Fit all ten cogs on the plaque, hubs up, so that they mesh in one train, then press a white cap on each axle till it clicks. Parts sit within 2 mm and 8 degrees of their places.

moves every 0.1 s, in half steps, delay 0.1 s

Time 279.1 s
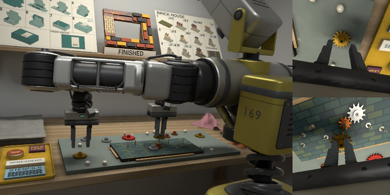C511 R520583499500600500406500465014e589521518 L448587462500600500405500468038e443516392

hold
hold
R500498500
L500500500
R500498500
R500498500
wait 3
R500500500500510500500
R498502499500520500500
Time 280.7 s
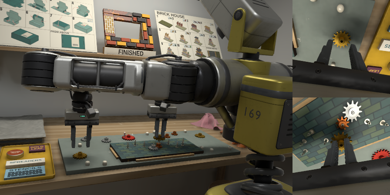C511 R520585499500600500402500481014e589522518 L449587463500600500405500468038e443516392

hold
R500500500
hold
R500500500 L500502500500500500486
R500508500 L500518500
R500514500 L501532498
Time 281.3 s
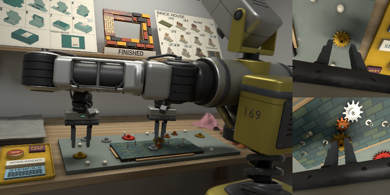C511 R520587499500600500402500481014e589523518 L449587463500600500405500468031e443516392

R500516500 L499532497
R500510500 L498524499
R500506500 L500514500
hold
hold
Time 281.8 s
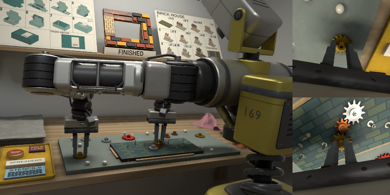C511 R520590499500600500402500481014e589525518 L449594462500600500405500468024e443517394

R500498500500502500510 L500500500500500500476
hold
hold
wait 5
R500502500
hold
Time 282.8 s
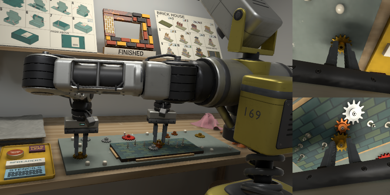C511 R520590499500600500402500482024e589525518 L449594462500600500405500468015e443517394

R500502500
hold
hold
R500472500 L500480500
R501448503500498500514 L504460501
R504446512 L520448509
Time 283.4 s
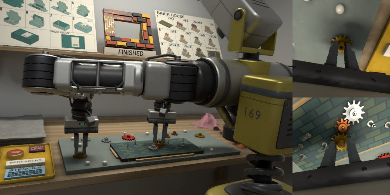C511 R520588499500600500402500482024e589524518 L449592462500600500405500468015e443517393

R509462522500498500500 L539446520500496500500
R514480537500498500500 L561452530500494500500
R517494547500498500500 L578464538500494500500e499486551
R519500554500496500500 L587482542500494500500e501486568
R519500555 L589494542500494500500e505492576
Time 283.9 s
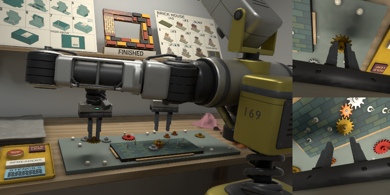C511 R523579506500600500402500480038e593519520 L461580468500600500407500464015e443514400

R519500554500498500500 L591500543500494500500e509494577
R519502554500498500500 L591500543500494500500
R519504554500496500500 L591500543501494498500
R519506554 L588500544501494498500
R518520551500498500500 L585500541500494500500
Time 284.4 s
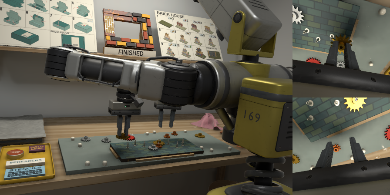C511 R528579521500600500403500477038e600520522 L486579480499600500409499459015e446512422

R517530548500498500500 L578500536500494500500
R513532536502496501500 L560504530
R509528522 L540512519501496498500
R504516512 L518518509
Re498494499 L506518502
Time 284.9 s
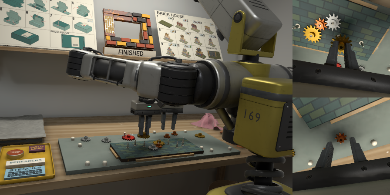C511 R532586532500600500403500474038e603523522 L504580489500600499411499455015e454514439

L500512500
R501500498
hold
hold
hold
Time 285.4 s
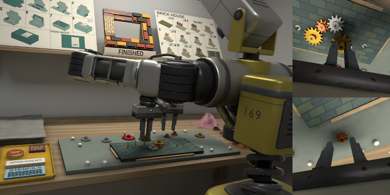C511 R532587533500600500403500474038e603522522 L505583489500600500411500454015e454514440

hold
L500504500
L500510500
L500516500
L500520500
L500514500
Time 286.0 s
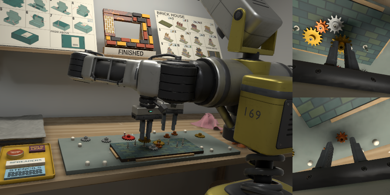C511 R532587533500600500403500474038e603522522 L505585489500600500411500454015e454515440

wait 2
L501504498
L501502498
L499502496
hold
L501502498
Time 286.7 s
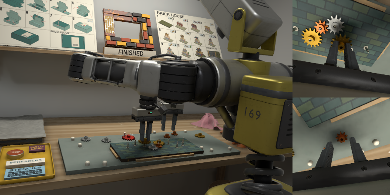C511 R532587533500600500403500474038e603522522 L505586489500600500411500454015e454516440

L501504498
hold
hold
hold
R500518500500500500486 L500508500
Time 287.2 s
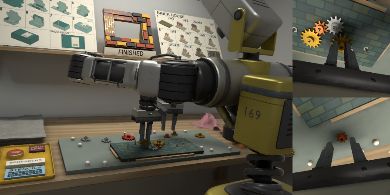C511 R532587533500600500403500474038e603522522 L505587489500600500411500454015e454516440

R498534499 L500516500
R498534499 L501516503
R500524500 L502510501
R500514500 L500504500
hold
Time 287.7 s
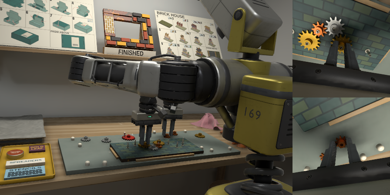C511 R532594533500600500403500474024e602526522 L505590489500600500411500454015e455518441

hold
R500498500500500500476 L500500500500500500510
L500500500500500500509
R500500500
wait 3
L500474500
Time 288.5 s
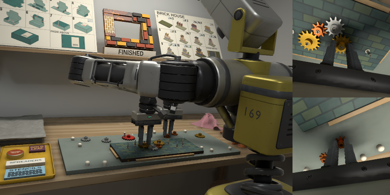C511 R532594533500600500403500474014e602526521 L505590489500600500411500454024e454518441

R500498500 L497448501500500500514
R500480500 L479448505
R497462497 L458462511500498500500
R485450484500496500500 L433478515
R470446466499492497500 L417492519500498500500e482490466
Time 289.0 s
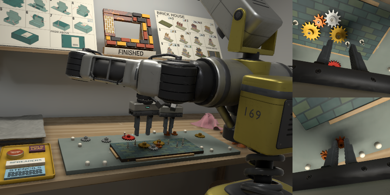C511 R531590533499600500403499474014e602524522 L500580490500600500411500454038e453514438

R452452443499488497500 L405500522
R439466427500488500500 L403500523500498500500
R433482421500488500500 L403500523500496500500
R431494418500488500500 L403502521
R430500418499488502500 L403506521501498503500
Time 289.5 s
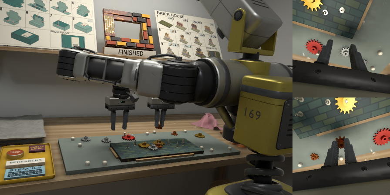C511 R518579517501600500406500465014e590519519 L475579496501600500412500452038e449513430

R431502420499488502500 L405510522501498503500
R434500423500488500500 L409518523500496500500
R439500427500490500500 L417526519e505506515
R454506443499490502500 L435530515e508508513
R470512464499492502500 L456528510501498503500
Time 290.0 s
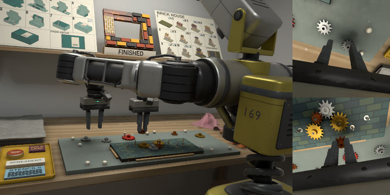C511 R500579495501600500411501455014e571520507 L450583502501600499414500450038e449516431

R485516484 L481518506
R496518494500498500500
R500512500 L500500500
hold
hold
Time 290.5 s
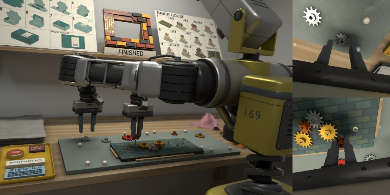C511 R496583490500600500413500451014e566522504 L444587503500600500414500449038e450518433

hold
R500504500500510500500
R500510500500520500500
R501516498500514500500
R501520498
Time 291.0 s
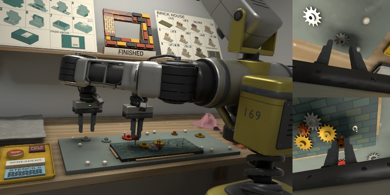C511 R496584490500600500409500459014e566522503 L444587503500600500414500449038e450518432

hold
R500504500
hold
hold
R499500502500488500500
R499500502500478500500 L500504500500500500486
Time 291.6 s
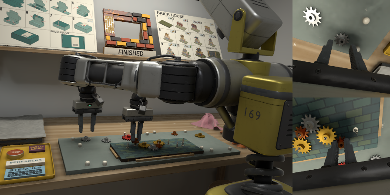C511 R496587490500600500409500458014e566524503 L444587503500600500414500449038e450518432

R500508500500482500500 L498518499
R500516500 L498532499
R500516500 L498534499
R500510500 L500526500
L500512500
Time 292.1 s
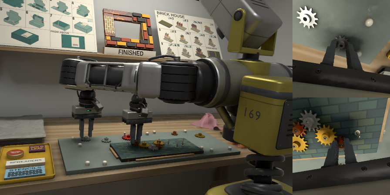C511 R496589490500600500414500449014e566525503 L444593503500600500414500449024e450520433

R500502500
hold
R500500500500500500510 L502500501500500500476
hold
hold
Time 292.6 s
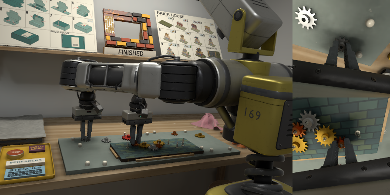C511 R496590490500600500414500449025e566525503 L444594503500600500414500449015e450521433

hold
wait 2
R500474500 L500482500
R504448501500500500514 L502462501
R516446510 L517446500500502500500
R532462522 L539446499500504500500
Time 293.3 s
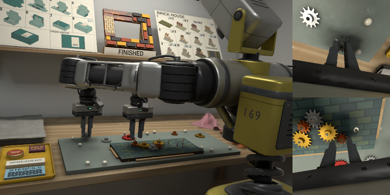C511 R496583490500600500414500449038e567522504 L445588503500600500414500449015e450519433

R551482537500502500500 L562452499500504500500e495472496
R564494546 L580464497500504500500e501476503
R571500551 L588480497500504500500e504484508
R571500551 L590494498498506499500
R573500551 L590500498499506497500
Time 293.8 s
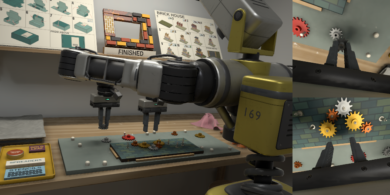C511 R512579502500600500414500450038e581519514 L464579502499600500412499453015e450513432

R573502551 L590502498501504498500
R573500551 L590500498500504500500
R573500551501502498500 L590500498500506500500
R572500553 L589500495500506500500e520498533
R572500553 L589500495500506500500e523496536
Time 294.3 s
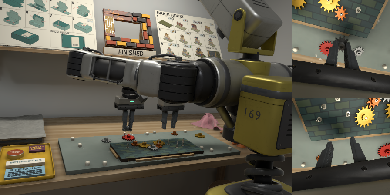C511 R532579516500600500413500450038e602518522 L489579502499600500410499457015e453514439

R573500551 L590500498e528494540
R573500551 L592500499499504497500
R573500551 L590500498499506497500
R573500551500502500500 L588500497500506500500
R573506551 L584500498500504500500
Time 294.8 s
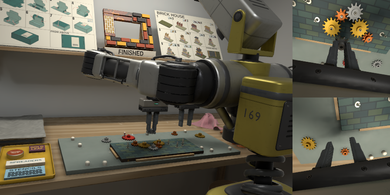C511 R552579530500600500413500451038e622518524 L513579501500600500408500462015e462513450

R571510551 L577500498500504500500
R568518548 L560504498501504498500
R565528544 L540510500501504498500
R549532534 L519516500e513504511
R532528524500502500500 L504520499e505500504
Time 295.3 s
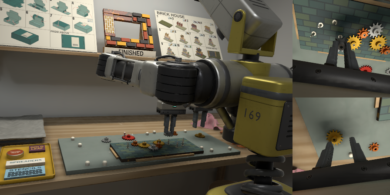C511 R571584543500600500413500451038e638520521 L530581501500600500406500465015e471515459

R515516512 L498514499e501504503
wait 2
R500500500
L500500500
L502504501
L502510501
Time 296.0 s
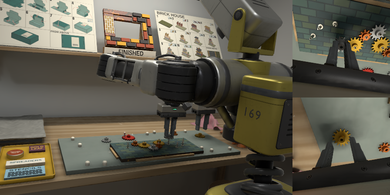C511 R573587546500600500412500452038e640521520 L530583501500600500406500465015e472515460

L500516500
L500520500
hold
L500504500
hold
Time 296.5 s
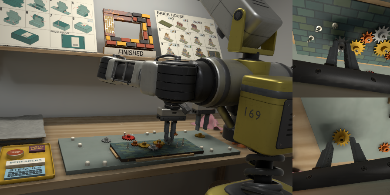C511 R573587546500600500412500452038e640521520 L530587501500600500406500465015e472517460

hold
R499516502500500500486 L500508500
R497532501 L500516500
R499534502 L500516500
R500524500 L500510500
R500512500
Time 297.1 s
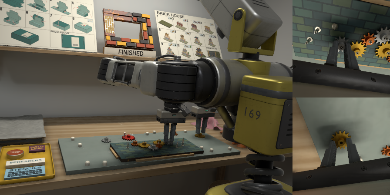C511 R573592546500600500412500452024e639523520 L530589501500600500406500465015e472519460

R500504500
hold
R500500500500500500476 L500500500500500500510
L500500500500500500509
hold
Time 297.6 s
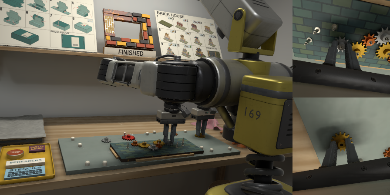C511 R573594546500600500412500452014e639524520 L530590501500600500406500465025e472519460

hold
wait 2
R500480500 L500474500
R497460497 L497448501500498500514
R487448483500502500500 L478446509500490500500
R477446464 L455462518500482500500
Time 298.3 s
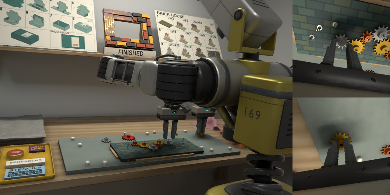C511 R573590546500600500412500452014e639522520 L530584501500600500407500464025e472516460

R461452444500504500500 L430482528500474500500
R451466429500506500500e471482511 L413496537500472500500e470492477
R445482421498506499500e460486511 L401504541500470500500
R444496419498504499500 L398508542499470502500
R444500419500504500500 L403518540499472502500
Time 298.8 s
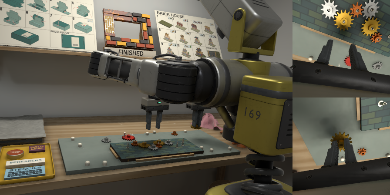C511 R562579530500600500410500456014e634517522 L510579509500600500417500444038e465514454

R444500419500506500500 L413528537500472500500
R444500419500506500500 L433532527500474500500
R443500420499506502500 L455528518502478501500
R446500424499506502500 L478516509502488501500e500500500
R451500428
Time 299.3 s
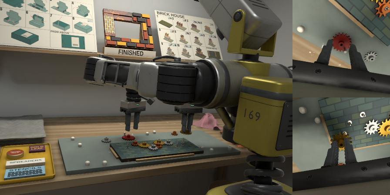C511 R547579508500600500408500460014e617518524 L490586517500600500434500425038e463518452

R463504444500504500500
R475510463 L500502500499500502500
R486516485
R497520497
hold
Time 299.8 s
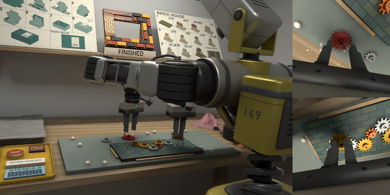C511 R538581495500600501407500463014e604520523 L488587518500600500435499424038e463518452

R500504500
R500500500500502500500
hold
hold
R500504500
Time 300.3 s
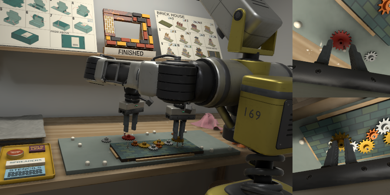C511 R538583495500600500407500464014e604521522 L489587518499600500435499424038e463518452

R501508498
R501516498
R500520500
R500512500
hold
